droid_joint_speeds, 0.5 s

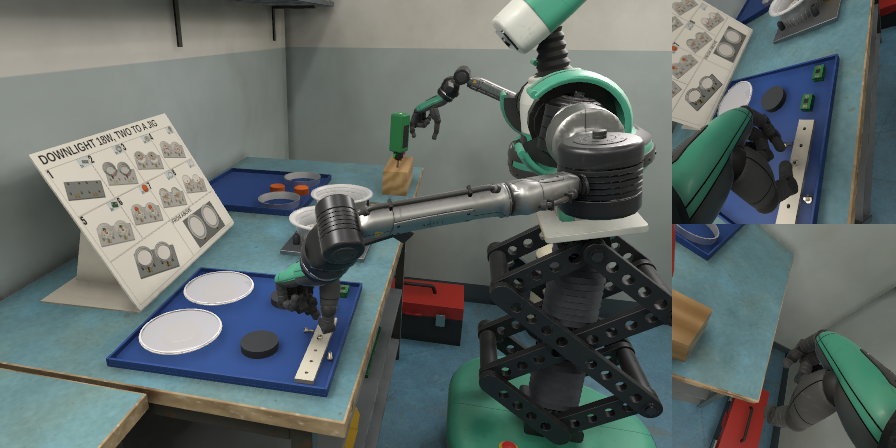R joints 141 124 -108 122 -106 75 -172, 383 -518 899, 1 -1 -100, 99 -17 1, 35, tips 15 13 125, 15 81 125, 6 43 74, -10 40 66, -22 39 59. L joints 108 93 -103 74 129 -71 -78, 445 558 817, -1 -1 -100, -65 76 0, 4, tips 17 -33 106, 18 -61 108, 6 -43 73, -10 -41 63, -21 -39 58. Torso joints 158. Base. Camera 263 1178 1229, 22 -91 -36, -97 -24 0

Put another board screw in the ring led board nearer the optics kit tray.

[0.00, 0.00, 0.00, 0.00, 0.00, 0.00, 0.00, 0.64, 0.000, 0.000, 0.000, 0.000, 0.000, 0.000, 0.000, 0.000, 0.000, 0.000, 0.000, 0.000, 0.000, 0.000, 0.000, -0.07, -0.03, -0.05, -0.04, 0.08, 0.08, -0.09, 0.95, 0.000, 0.000, 0.000, 0.000, 0.000, 0.000, 0.001, 0.000, 0.002, 0.000, 0.001, 0.005, 0.000, 0.000, 0.000, 0.000, 0.000, 0.000, 0.000]
